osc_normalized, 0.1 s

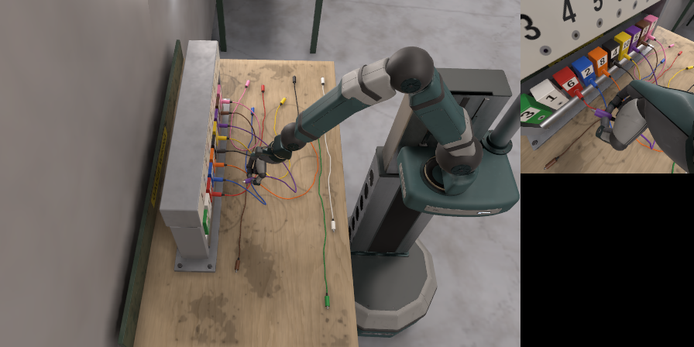R 50 -553 185, 56 -30 -77, -81 -39 -44, 2, tips 18 34 106, 18 57 108, 7 45 63. Base. Camera 758 -496 1340, -54 -2 -84, -4 100 0

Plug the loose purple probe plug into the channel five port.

[-0.099, -0.036, 0.068, 0.024, -0.038, -0.103, 1.00, 0.000, 0.000, 0.000, 0.000, 0.000, 0.000, 0.000, 0.000, 0.000, 0.000, 0.000, 0.000]
